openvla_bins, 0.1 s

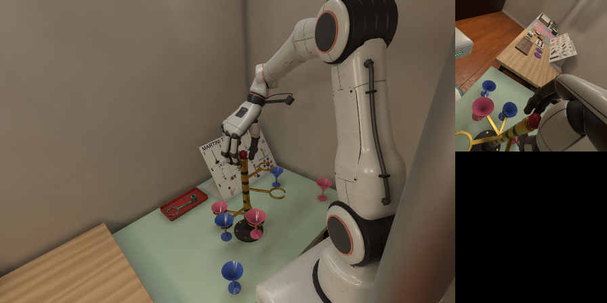R 58 25 850, 8 86 50, -81 35 -47, 42, tips 21 34 177, 34 98 178, 9 98 177, -14 57 94, -30 56 84. Base. Camera 790, -9 -87 -48

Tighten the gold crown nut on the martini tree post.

128 128 128 127 124 126 78 128 128 128 128 128 128 128 128 128 128 128 128 128 128 128 128 128 128
